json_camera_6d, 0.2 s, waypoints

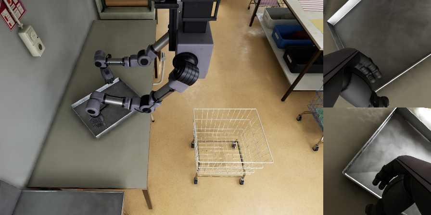R -420 -236 1613, -30 25 92, 60 80 -2, 40, tips 15 20 125, 23 74 125, 5 74 125, -13 75 122, -34 75 109. L -382 120 1347, 33 80 50, 59 24 -77, 39, tips 15 -20 125, 23 -74 125, 5 -74 125, -13 -75 122, -34 -75 109. Base. Camera 2083, -2 -60 -80
{"right": {"position": [-0.420, -0.236, 1.613], "rotation": [0.740, -0.547, 0.391, 0.601, 0.799, -0.019], "gripper": 0.040, "thumb": [0.015, 0.020, 0.125], "index": [0.023, 0.074, 0.125], "middle": [0.005, 0.074, 0.125], "ring": [-0.013, 0.075, 0.122], "little": [-0.034, 0.075, 0.109]}, "left": {"position": [-0.382, 0.120, 1.347], "rotation": [0.742, -0.543, 0.394, 0.586, 0.239, -0.774], "gripper": 0.039, "thumb": [0.015, -0.020, 0.125], "index": [0.023, -0.074, 0.125], "middle": [0.005, -0.074, 0.125], "ring": [-0.013, -0.075, 0.122], "little": [-0.034, -0.075, 0.109]}, "base": [0.000, 0.000, 0.000]}

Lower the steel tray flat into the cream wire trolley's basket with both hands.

{"right": {"position": [-0.420, -0.217, 1.637], "rotation": [0.740, -0.544, 0.395, 0.601, 0.799, -0.025], "gripper": 0.029, "thumb": [0.015, 0.026, 0.125], "index": [0.023, 0.069, 0.125], "middle": [0.005, 0.069, 0.125], "ring": [-0.013, 0.070, 0.122], "little": [-0.033, 0.070, 0.109]}, "left": {"position": [-0.382, 0.139, 1.370], "rotation": [0.742, -0.543, 0.393, 0.585, 0.239, -0.775], "gripper": 0.029, "thumb": [0.015, -0.026, 0.125], "index": [0.023, -0.069, 0.125], "middle": [0.005, -0.069, 0.125], "ring": [-0.013, -0.069, 0.122], "little": [-0.033, -0.070, 0.109]}, "base": [0.000, 0.000, 0.000]}
